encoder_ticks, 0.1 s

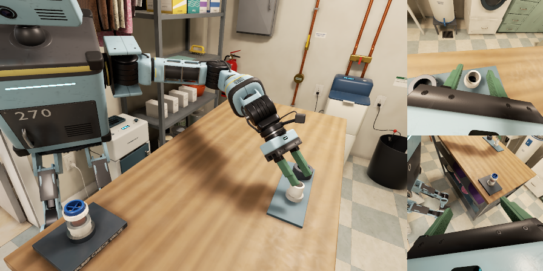R joints 85 61 -16 120 -58 90 -48, 401 -232 1111, 7 76 -64, 93 18 31, 110. L joints 105 78 -79 88 -122 43 39, 631 588 929, 74 21 -64, 26 -96 0, 54. Torso joints 370. Base. Camera 971 118 1328, -78 40 -49, 43 90 5
3012,2744,1862,3408,1390,3070,1498,110,3244,2930,1151,3051,657,2540,2493,54,370,0,0,2048

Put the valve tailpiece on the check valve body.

3013,2743,1862,3408,1390,3070,1498,110,3235,2930,1149,3051,649,2533,2501,54,370,0,0,2048
